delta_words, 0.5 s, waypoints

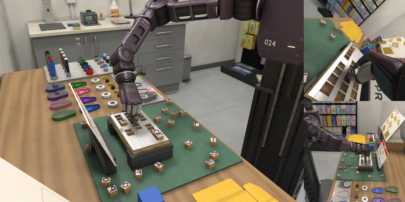R -59 405 658, -7 99 -9, 42 -5 -91, 4, tips 13 28 105, 13 51 105, 6 38 53, -9 36 47, -18 35 43. Base. Camera 491, 0 46 89, 100 0 0

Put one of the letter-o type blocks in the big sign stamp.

R right 0 tipaway 0 open 7t500494500i500505500m500500500r501499501l501499501 B500500500
